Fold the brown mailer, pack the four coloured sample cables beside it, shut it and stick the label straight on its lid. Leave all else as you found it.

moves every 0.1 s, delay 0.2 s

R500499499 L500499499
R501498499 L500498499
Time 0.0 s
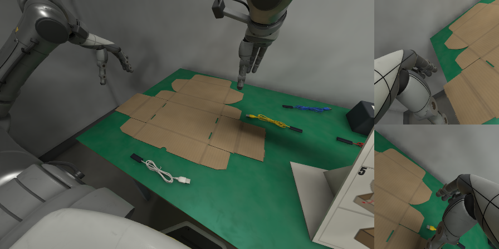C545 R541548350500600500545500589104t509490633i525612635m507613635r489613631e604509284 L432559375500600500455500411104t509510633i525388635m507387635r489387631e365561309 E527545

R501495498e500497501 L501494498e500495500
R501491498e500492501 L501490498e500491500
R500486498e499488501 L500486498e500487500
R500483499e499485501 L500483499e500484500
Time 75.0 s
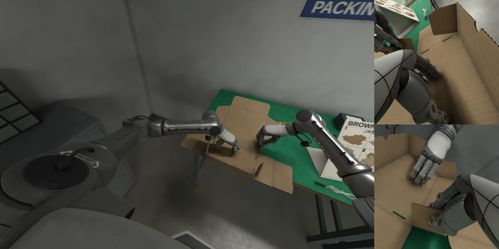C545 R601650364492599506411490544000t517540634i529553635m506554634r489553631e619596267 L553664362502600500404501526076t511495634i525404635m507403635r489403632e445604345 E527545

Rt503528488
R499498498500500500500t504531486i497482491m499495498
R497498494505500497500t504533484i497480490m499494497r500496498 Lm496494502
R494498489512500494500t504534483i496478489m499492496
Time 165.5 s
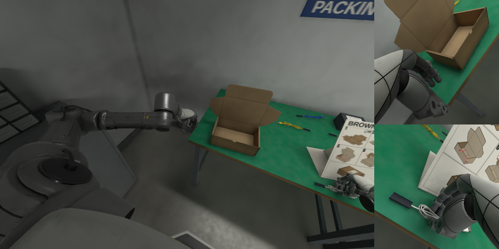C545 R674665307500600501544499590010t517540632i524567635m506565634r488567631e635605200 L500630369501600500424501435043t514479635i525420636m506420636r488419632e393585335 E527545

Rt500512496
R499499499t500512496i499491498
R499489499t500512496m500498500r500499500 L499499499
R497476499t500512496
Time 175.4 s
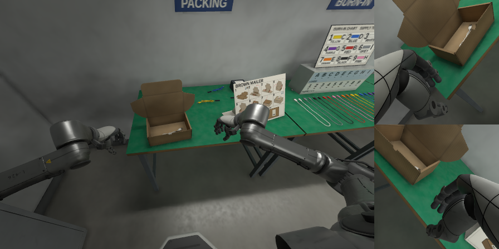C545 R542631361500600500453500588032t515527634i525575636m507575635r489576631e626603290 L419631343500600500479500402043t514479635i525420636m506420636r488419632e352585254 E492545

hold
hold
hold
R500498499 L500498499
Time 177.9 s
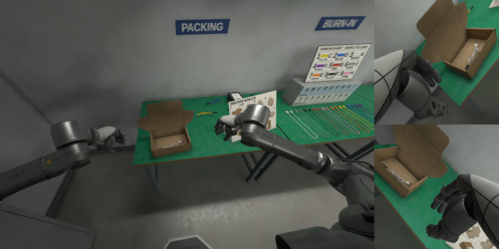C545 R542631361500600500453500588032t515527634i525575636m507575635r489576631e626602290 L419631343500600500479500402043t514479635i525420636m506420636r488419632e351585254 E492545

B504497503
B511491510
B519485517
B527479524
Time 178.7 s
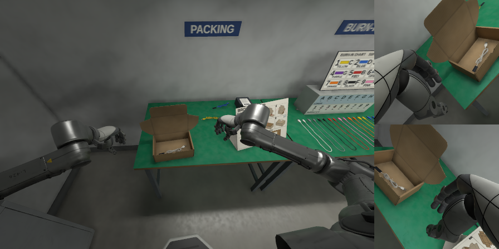C545 R543631361500600500453500588032t515527634i525575636m507575635r489576631e626602286 L419631344500600500479500402043t514479635i525420636m506420636r488419632e351585255 E492545

B554461547
B555460548
L500499499 B554460547
B553461546
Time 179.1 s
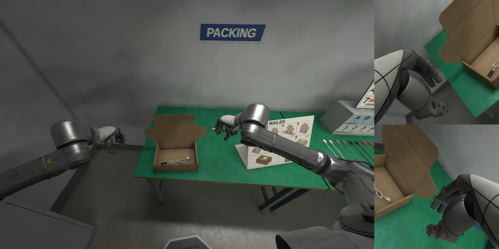C545 R542631361500600500453500588032t515527634i525575636m507575635r489576631e625602285 L418631344500600500479500402043t514479635i525420636m506420636r488419632e350585254 E492545

B550463544
B545466540
B540470535
B533475529
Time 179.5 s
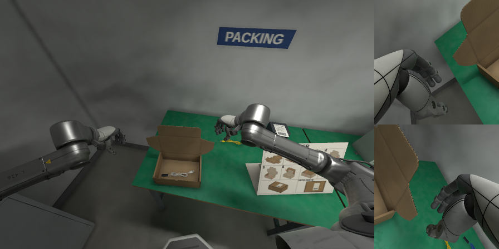C545 R542631360500600500453500588032t515527634i525575636m507575635r489576631e625602285 L418631343500600500479500402043t514479635i525420636m506420636r488419632e350585253 E492545

B525481522
B517487515
B508493508
hold
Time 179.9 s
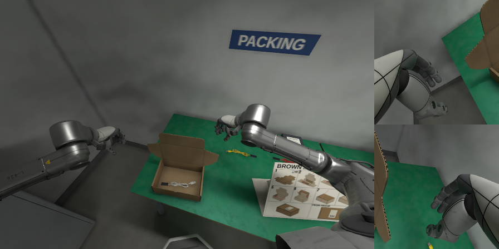C545 R542631360500600500453500588032t515527634i525575636m507575635r489576631e625602286 L418631342500600500479500402043t514479635i525420636m506420636r488419632e350585252 E492545

hold
hold
hold
hold
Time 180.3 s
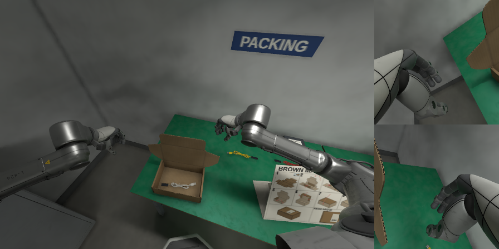C545 R543630360500600500453500588032t515527634i525575636m507575635r489576631e626602290 L419630343500600500479500402043t514479635i525420636m506420636r488419632e351585254 E492545

hold
hold
hold
hold
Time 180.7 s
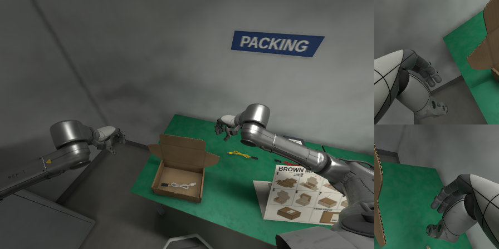C545 R542631360500600500453500588032t515527634i525575636m507575635r489576631e626602289 L419631343500600500479500402043t514479635i525420636m506420636r488419632e351585254 E492545

R520499507500503500500
R540500515500506500500t499496500i500504500m500504500r500503500
R550500518500508500500t499493500i500507500m500507500r500507500
R550499518500508500500t498490500i500510500m500510500r500510500
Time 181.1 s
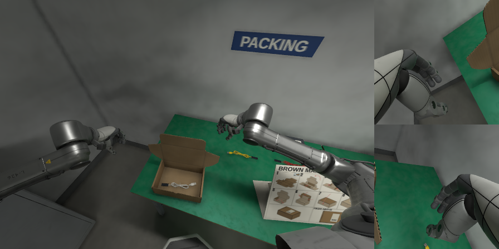C545 R548631363500600500456500590033t515527634i525575636m507575635r489576631e628601289 L419631343500600500479500402043t514479635i525420636m506420636r488419632e352585254 E492545

R550499518500508500500t498489500i500511500m500510500r500511500
R549499518501507500500t498489500i500511500m500511500r500511500
R548499518501508500500t498489500i500511500m500511500r500511500
R548499517500508499500t498490500i500510500m500510500r500510500
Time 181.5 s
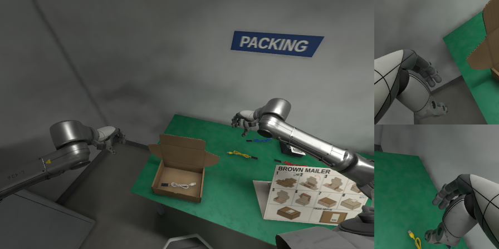C545 R569631371499600500466500594057t513515634i525587636m507587636r489588631e635594282 L419631343500600500479500402043t514479635i525420636m506420636r488419632e351585254 E492545

R548499518500508499500
R549499518501508499500
R548499518501508500500
R548499517500507500500
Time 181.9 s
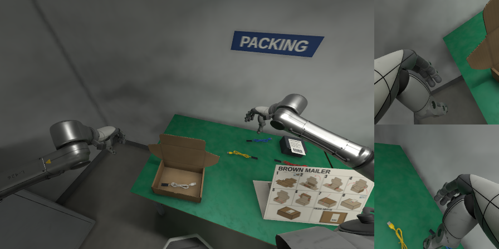C545 R590631379499600500477500597079t511503634i525599636m507599636r489599631e640588278 L419631343500600500479500402043t514479635i525420636m506420636r488419632e351585254 E492545

R548498517500508499500
R547498518501508499500
R547499518501508499500
R548499518501508499500
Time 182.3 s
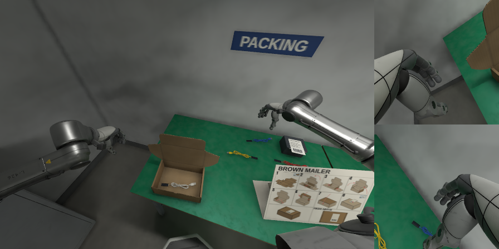C545 R610631387499600499489501599080t511503634i525599636m507599636r489600631e641584277 L419631343500600500479500402043t514479635i525420636m506420636r488419632e351585254 E492545

R548499518501508499500
R546503517500507499500
R540514515500506499500
R531528511501505499500
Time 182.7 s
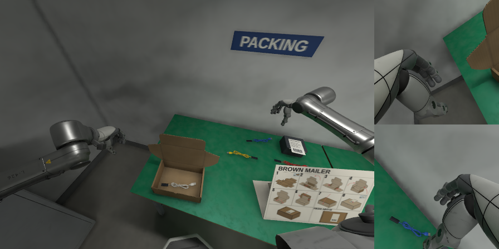C545 R631631395499600500500500600080t511503634i525599636m507599636r489600631e640582281 L419631343500600500479500402043t514479635i525420636m506420636r488419632e351585254 E492545

R517541506501503499500
R505548501
R499551499
R498552498
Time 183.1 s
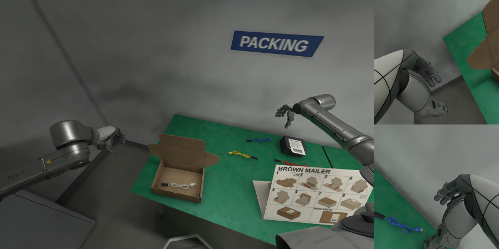C545 R643645400499600500506500600080t511503634i525599636m507599636r489600631e636587286 L419631343500600500479500402043t514479635i525420636m506420636r488419632e351585254 E492545

R498552498
R497549498
R497530499
R497510499
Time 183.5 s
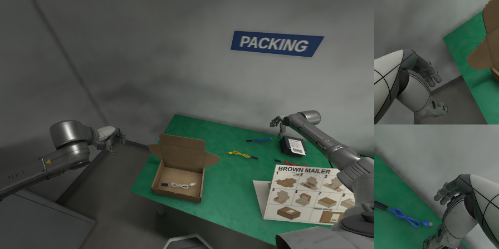C545 R643667399499600500506500600080t511503634i525599636m507599636r489600631e629597289 L419631343500600500479500402043t514479635i525420636m506420636r488419632e351585254 E492545

hold
hold
R499499499
hold
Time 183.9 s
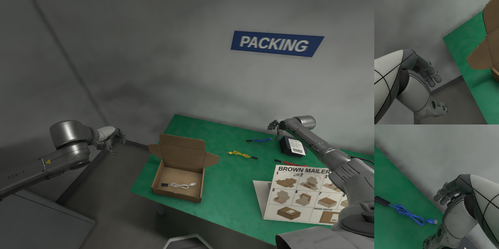C545 R643672400500600500506500600080t511503634i525599636m507599636r489600631e626601290 L419631343500600500479500402043t514479635i525420636m506420636r488419632e351585254 E492545

R493508503500501500500t500501500i500498500m500497500r500497500
R482523510500502500500t500503500i500496500m500495500r500495500
R475533515500502499500m500495500
R475534515500502499500i500496500m500495500r500495500
